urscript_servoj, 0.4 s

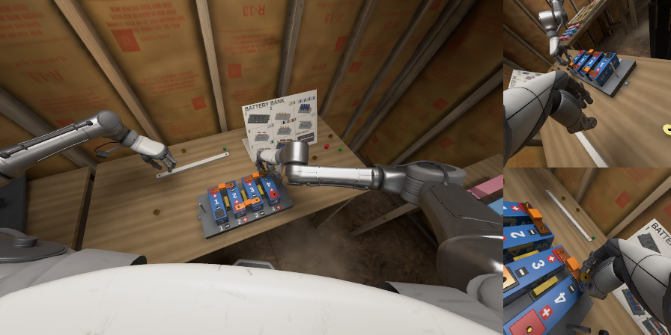R joints 50 41 -81 113 30 -50 46, 548 -14 128, -1 0 -100, 64 76 -1, 15, tips 16 35 134, 27 66 135, 6 66 135, -11 47 60. L joints 21 78 -32 109 110 -65 -67, 485 400 194, 0 0 -100, -3 100 0, 28, tips 15 -28 135, 26 -73 135, 6 -72 135, -11 -43 71. Torso joints 923. Base. Head 5 55. Camera 128 6 760, 57 5 -82, 9 -100 0
servoj([0.8812, 0.7089, -1.4129, 1.9662, 0.5172, -0.8780, 0.8027]) # right
rq_move(218) # right
set_thumb([0.016, 0.035, 0.134]) # right
set_index([0.027, 0.066, 0.135]) # right
set_middle([0.006, 0.066, 0.135]) # right
set_ring([-0.011, 0.047, 0.060]) # right
servoj([0.3580, 1.3543, -0.5509, 1.9022, 1.9204, -1.1294, -1.1717]) # left
rq_move(185) # left
set_thumb([0.015, -0.028, 0.135]) # left
set_index([0.026, -0.073, 0.135]) # left
set_middle([0.006, -0.072, 0.135]) # left
set_ring([-0.011, -0.043, 0.071]) # left
set_torso([0.923])
set_base([0.000, 0.000, 0.0000])
set_head([0.0928, 0.9615])

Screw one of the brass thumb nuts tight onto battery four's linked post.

servoj([0.6882, 0.4488, -1.2610, 1.9325, 0.1267, -1.5766, 1.4821]) # right
rq_move(254) # right
set_thumb([0.017, 0.055, 0.126]) # right
set_index([0.024, 0.056, 0.131]) # right
set_middle([0.006, 0.056, 0.131]) # right
set_ring([-0.011, 0.046, 0.061]) # right
servoj([0.3602, 1.3506, -0.5530, 1.8974, 1.9189, -1.1315, -1.1727]) # left
rq_move(184) # left
set_thumb([0.015, -0.028, 0.134]) # left
set_base([0.000, 0.000, -0.0002])
set_head([0.0949, 0.9615])
